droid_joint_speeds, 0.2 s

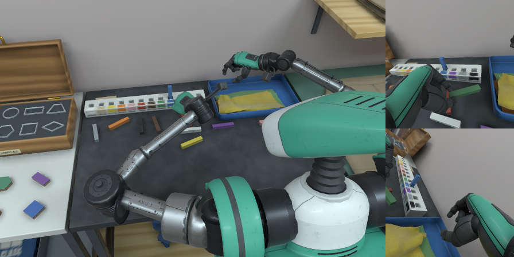R joints 103 29 -73 78 86 -37 -6, 724 29 904, 31 36 -88, 56 68 48, 17, tips 15 24 124, 15 69 126, 6 43 74, -10 40 66, -21 39 59. L joints 88 62 -60 127 39 -82 97, 602 192 866, 36 -27 -89, -83 -52 -18, 2, tips 15 -35 125, 16 -59 126, 6 -45 65, -10 -42 57, -22 -41 52. Torso joints 92. Base. Camera -183 343 1593, 69 -13 -72, -18 -98 1

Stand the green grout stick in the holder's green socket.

[0.00, 0.00, 0.00, 0.01, 0.00, 0.00, 0.01, 0.82, 0.000, 0.000, 0.000, 0.000, 0.000, 0.000, 0.000, 0.000, 0.000, 0.000, 0.000, 0.000, 0.000, 0.000, 0.000, 0.06, 0.13, -0.01, 0.00, -0.07, 0.28, -0.57, 1.00, 0.000, 0.000, 0.000, 0.000, 0.000, 0.000, 0.000, 0.000, 0.000, 0.000, 0.000, 0.000, 0.000, 0.000, 0.000, 0.000, 0.000, 0.000, 0.00]
